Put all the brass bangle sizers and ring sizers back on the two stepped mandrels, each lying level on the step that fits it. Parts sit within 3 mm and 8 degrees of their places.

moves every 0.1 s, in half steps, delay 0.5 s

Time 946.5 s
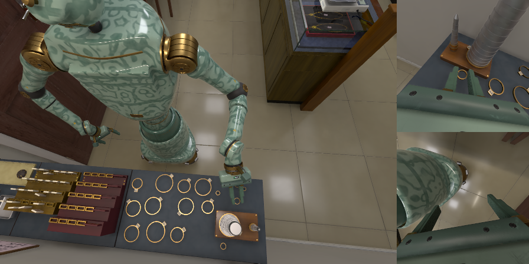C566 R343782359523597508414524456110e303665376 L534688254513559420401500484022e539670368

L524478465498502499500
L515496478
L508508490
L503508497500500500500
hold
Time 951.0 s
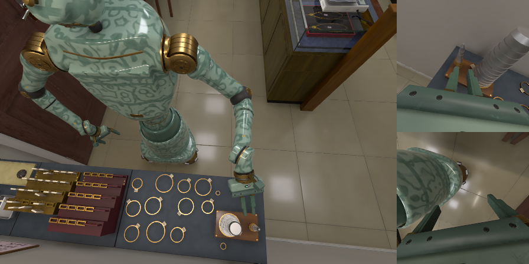C566 R343782359523597508414524456110e303665376 L540681247517554417402499479016e540668362

L477468508496464507500
L477472508496464507500
L475480506495464505500
L471490501495464505500
L465500492496464507500
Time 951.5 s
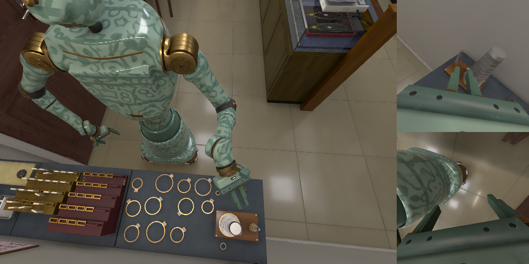C566 R343782359523597508414524456110e303665376 L533669252540551424414492449016e525679355

L457514478496466509500
L449528463496468509500
L448544449498474509500
L447554439500480508500
L452560434500486508500
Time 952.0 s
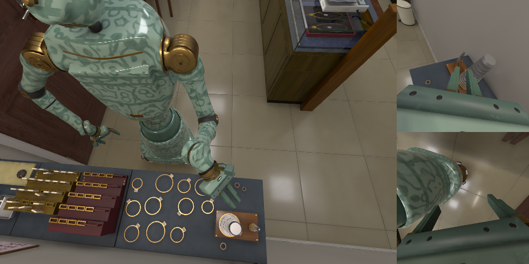C566 R343782359523597508414524456110e303665376 L526664253560551438436484425016e505685341

L458562430500490508500
L465564426500492508500
L474564424500494508500
L492558428500498506500
L510550435
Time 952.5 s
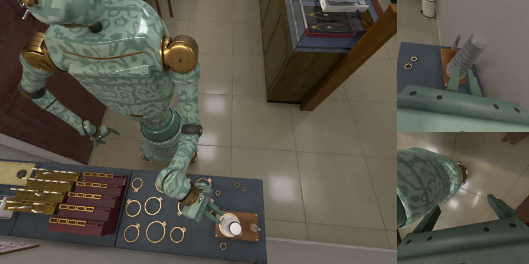C566 R343782359523597508414524456110e303665376 L512675240570555454458479412016e487682329

L527538452499502504500
L530526465
L526518479
L516514492500504502500
L508508498
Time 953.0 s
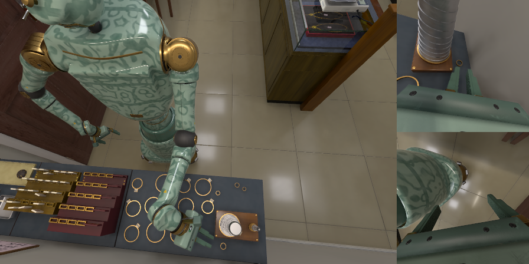C566 R343782359523597508414524456110e303665376 L506689222570558459465477409016e482672315

hold
hold
hold
hold
L513498501
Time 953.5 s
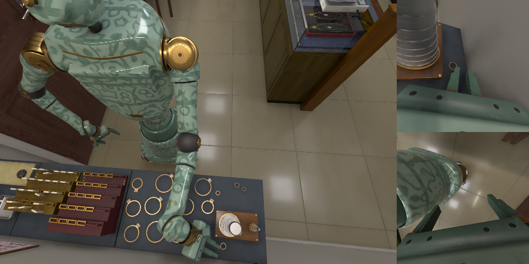C566 R343782359523597508414524456110e303665376 L512696214569559458465476409016e486666309

L523496500
L527496501
L525498502
L516508500
L506518500
L500518500
L500514502
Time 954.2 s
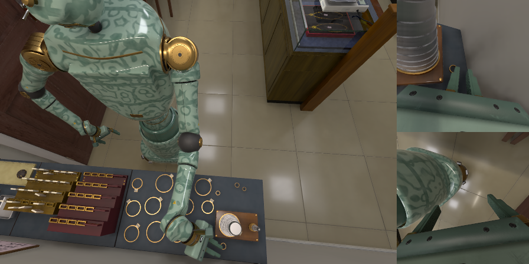C566 R343782359523597508414524456110e303665376 L515696214568560457464476410016e487666309

hold
hold
hold
L494500501
L488500501
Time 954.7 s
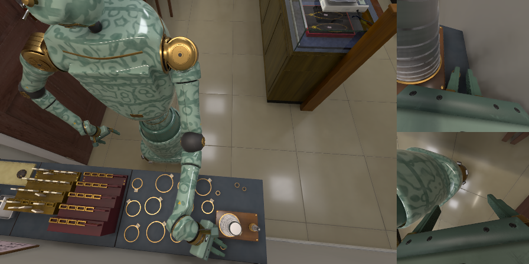C566 R343782359523597508414524456110e303665376 L518699214568560458464476410016e489667310

L480498501
L472500503
L468500504
L466500503
L466502503
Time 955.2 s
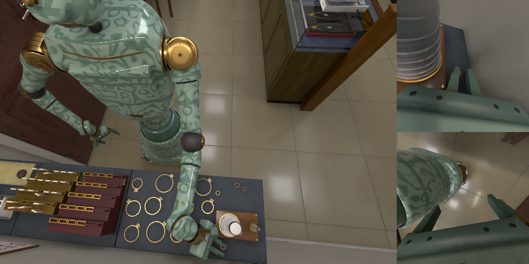C566 R343782359523597508414524456110e303665376 L518700214568560457464476410016e489667310

L468502502
L468500504
L472502503
L480502501
L486500502
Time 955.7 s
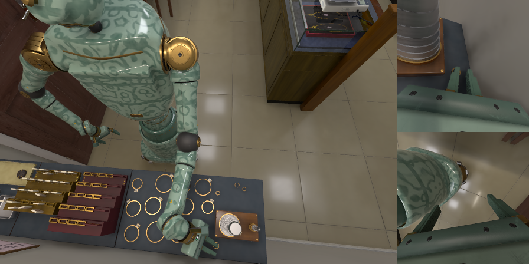C566 R343782359523597508414524456110e303665376 L509700215568559457464476410016e485667310

L494490501
L500482502
L500480500
L497484503
L484490508
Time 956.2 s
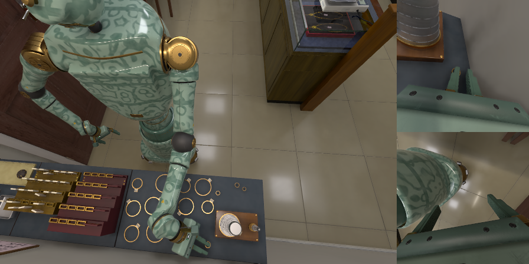C566 R343782359523597508414524456110e303665376 L502700215568559457464476410016e480667310

L474496511
L476498510
L484500508
hold
hold
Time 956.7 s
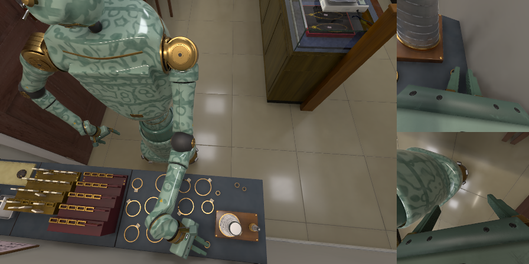C566 R343782359523597508414524456110e303665376 L501696216568560457464476410016e480667310

hold
hold
hold
L506494500500504500513
L513488501504512499500
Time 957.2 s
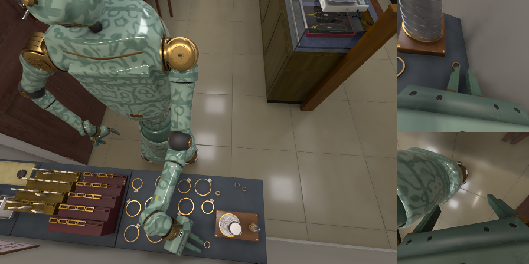C566 R343782359523597508414524456110e303665376 L497696217568560457464476410016e477668311

L517484502506522499500
L518482499509530496500
L516484500509534496500
L512488499509536496500
L508490500511536493500
L506492499511536493500
L506494499509536494500
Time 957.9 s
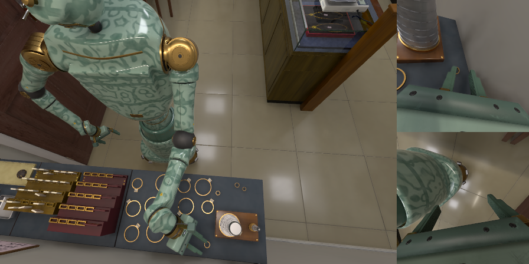C566 R343782359523597508414524456110e303665376 L499694218563560452454480414029e480671314

L506496499508536492500
L506498500506534492500
L504504501507530494500
L504510501505522495500
L502516500503516497500
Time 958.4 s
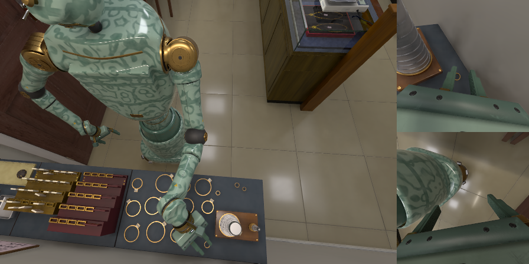C566 R343782359523597508414524456110e303665376 L502691217548563439427491433029e492675318

L502518500501510498500
L500518500
L500510502
hold
hold
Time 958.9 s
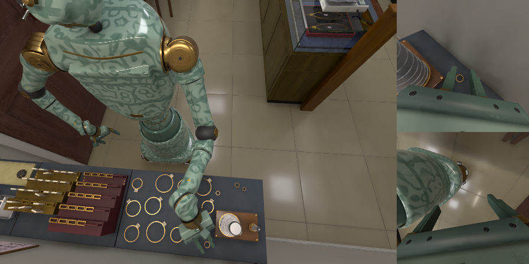C566 R343782359523597508414524456110e303665376 L503692217535564432411499454029e503675322

L500500500
hold
hold
hold
hold
L500506500
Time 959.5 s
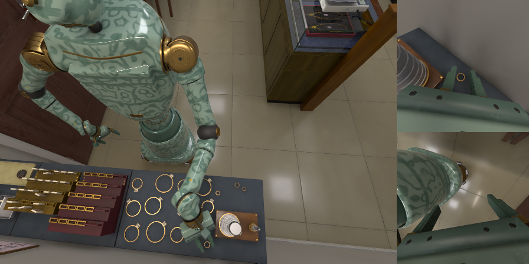C566 R343782359523597508414524456110e303665376 L503695217533564431410500457029e505675323

L500514500
L500520500
L502520500
L500518502
L500512502
L500508500
hold
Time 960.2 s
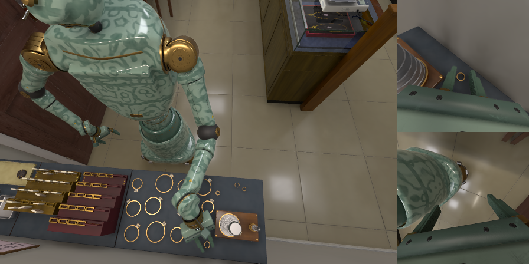C566 R343782359523597508414524456110e303665376 L503697217533564431410500457029e505675323

hold
L500498502500500500494
hold
L500500500500500500494
L500500500
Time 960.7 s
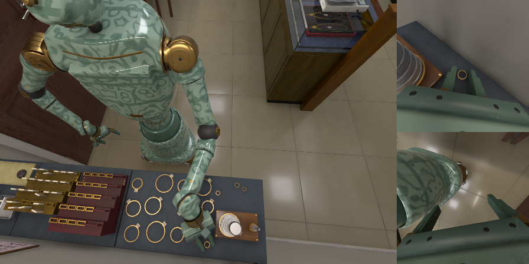C566 R343782359523597508414524456110e303665376 L504701217534564431410500457029e505676324

L500500500500500500494
hold
hold
L500486500
L502466500
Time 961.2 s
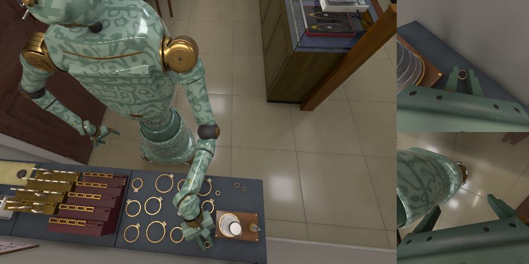C566 R343782359523597508414524456110e303665376 L504701217534564431410500457021e505676324

L504436499500498500500
L508414500500496500500
L514400498
L520396497500496500500
L530398496502498501500
L541402498
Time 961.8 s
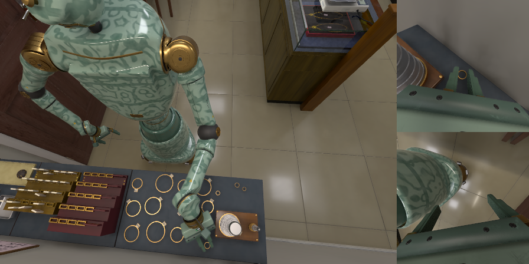C566 R343782359523597508414524456110e303665376 L504696217534564431410500456020e505675324

L558412500504504501500
L573424502504508501500
L585446509502516501500
L594468520502522501500e565484521
L593494532500528500500e573498545
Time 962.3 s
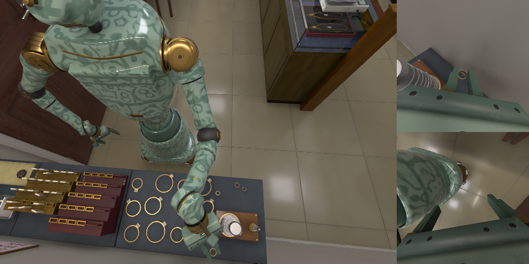C566 R343782359523597508414524456110e303665376 L509670216534565432411500454020e505670317

L583518543496532499500e575510568
L569530551494528500500e565518578
L552538551496522499500e548520576
L534538543498516499500e531520564
L523534533498510499500e517518549
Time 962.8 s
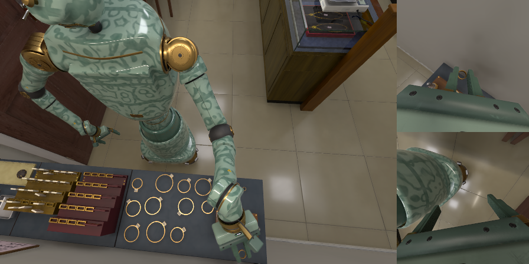C566 R343782359523597508414524456110e303665376 L530655219524567430406500467020e517661315

L514526521498506500500
L507518513
L503510505
hold
hold
